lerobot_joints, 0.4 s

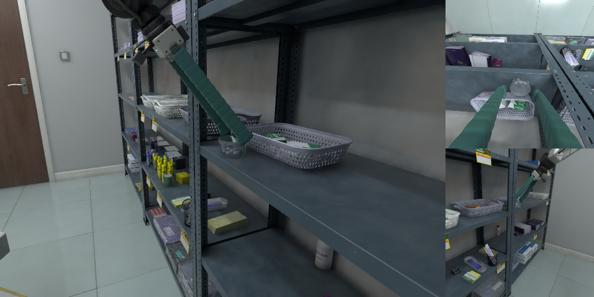R joints -17 17 96 26 34 -40, 964 380 484, 47 40 -79, -64 77 0, 102. Torso joints 192. Camera 1171 -335 644, -30 91 -27, 95 32 1
{"j1.pos": -17.0, "j2.pos": 17.0, "j3.pos": 95.9, "j4.pos": 25.6, "j5.pos": 34.1, "j6.pos": -40.1, "grip.pos": 54, "t1.pos": 192.4}

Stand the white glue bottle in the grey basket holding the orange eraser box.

{"j1.pos": -16.8, "j2.pos": 16.4, "j3.pos": 95.8, "j4.pos": 25.4, "j5.pos": 34.7, "j6.pos": -39.9, "grip.pos": 54, "t1.pos": 192.5}
